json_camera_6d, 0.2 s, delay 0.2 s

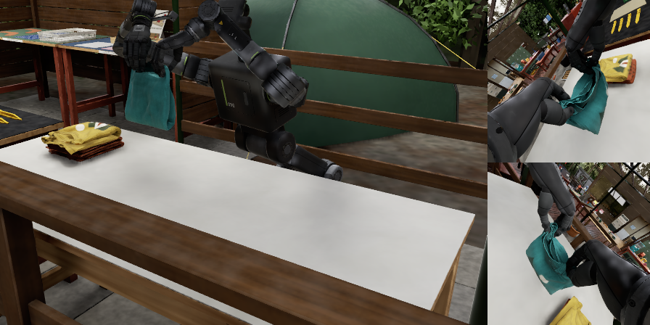R -320 -303 1572, -1 99 16, -1 16 -99, 0, tips 11 49 120, 17 58 125, 3 61 127, -12 53 122, -27 55 109. L -238 -273 1498, -22 92 32, 96 15 23, 2, tips 13 -43 122, 18 -60 125, 4 -60 125, -13 -54 122, -27 -55 109. Base. Camera 600, 1 -93 -36
{"right": {"position": [-0.320, -0.303, 1.572], "rotation": [1.000, 0.011, -0.007, -0.008, 0.162, -0.987], "gripper": 0.000, "thumb": [0.011, 0.049, 0.120], "index": [0.017, 0.058, 0.125], "middle": [0.003, 0.061, 0.127], "ring": [-0.012, 0.053, 0.122], "little": [-0.027, 0.055, 0.109]}, "left": {"position": [-0.238, -0.273, 1.498], "rotation": [-0.160, -0.359, 0.920, 0.962, 0.150, 0.226], "gripper": 0.002, "thumb": [0.013, -0.043, 0.122], "index": [0.018, -0.060, 0.125], "middle": [0.004, -0.060, 0.125], "ring": [-0.013, -0.054, 0.122], "little": [-0.027, -0.055, 0.109]}, "base": [0.000, 0.000, 0.000]}

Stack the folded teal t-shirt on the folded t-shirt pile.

{"right": {"position": [-0.321, -0.303, 1.573], "rotation": [1.000, 0.011, -0.006, -0.008, 0.162, -0.987], "gripper": 0.000, "thumb": [0.020, 0.075, 0.105], "index": [0.020, 0.037, 0.116], "middle": [0.004, 0.047, 0.120], "ring": [-0.012, 0.053, 0.121], "little": [-0.027, 0.054, 0.109]}, "left": {"position": [-0.238, -0.273, 1.498], "rotation": [-0.162, -0.358, 0.920, 0.962, 0.148, 0.227], "gripper": 0.000, "thumb": [0.020, -0.073, 0.105], "index": [0.020, -0.038, 0.116], "middle": [0.005, -0.049, 0.120], "ring": [-0.013, -0.053, 0.122], "little": [-0.027, -0.055, 0.109]}, "base": [0.012, -0.126, 0.068]}
